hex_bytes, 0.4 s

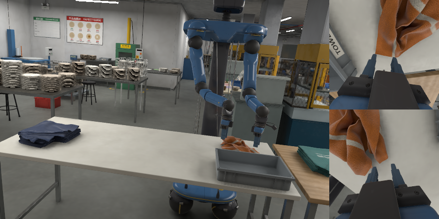R 459 599 1684, -2 100 -5, -46 -5 -89, 40. L 656 602 1595, 0 100 0, 51 0 86, 44. Base. Camera 687, 2 25 97, 100 -8 0

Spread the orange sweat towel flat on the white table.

7EB7E884C7E28034689378018068547FF80281C88F800800800
